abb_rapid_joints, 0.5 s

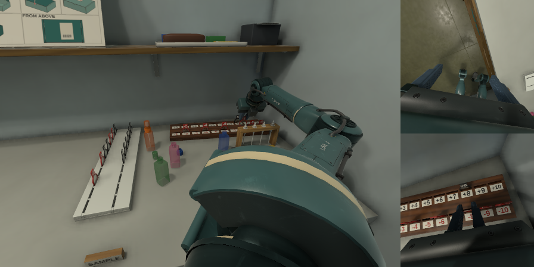R joints 98 118 -87 70 -104 64 12, 168 -848 81, 30 -49 -82, -86 -52 -1, 19. L joints 129 25 -113 69 124 -98 39, 520 169 247, 0 0 -100, 0 -100 0, 110. Torso joints 253. Base. Head -67 29. Camera 65 -84 407, 34 -80 -49, -92 -39 0
T_ROB_R: MoveAbsJ [98.5,118.1,-87.0,70.5,-103.6,64.1,11.7], vmax, fine, tool0;
T_ROB_R: g_MoveTo 19.3;
T_ROB_L: MoveAbsJ [128.6,25.0,-113.2,69.1,123.9,-98.0,39.3], vmax, fine, tool0;
T_ROB_L: g_MoveTo 110.0;
Set_torso [253.0];
Set_base [0.0,0.0,0.0];
Set_head [-66.8,29.2];

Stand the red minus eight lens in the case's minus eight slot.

T_ROB_R: MoveAbsJ [98.5,118.4,-87.4,71.0,-103.6,63.7,12.0], vmax, fine, tool0;
T_ROB_R: g_MoveTo 16.3;
Set_base [-0.1,0.1,0.0];
